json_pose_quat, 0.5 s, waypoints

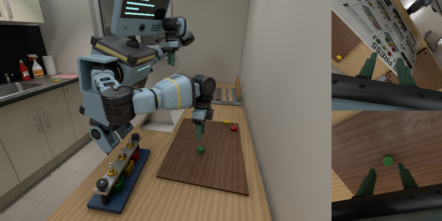R 517 -297 95, 0 0 -100, 13 99 0, 48. L 293 90 321, 0 0 -100, -60 80 0, 43. Base. Camera 576 -947 478, -28 88 -39, 96 29 -3
{"right": {"position": [0.517, -0.297, 0.095], "rotation": [0.001, -0.065, -0.998, 0.002], "gripper": 0.048}, "left": {"position": [0.293, 0.090, 0.321], "rotation": [0.001, -0.314, 0.949, 0.000], "gripper": 0.043}, "base": [0.000, 0.000, 0.000]}

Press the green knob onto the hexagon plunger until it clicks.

{"right": {"position": [0.522, -0.293, 0.060], "rotation": [-0.002, -0.062, -0.998, 0.002]}, "left": {"rotation": [0.001, -0.315, 0.949, 0.000]}}
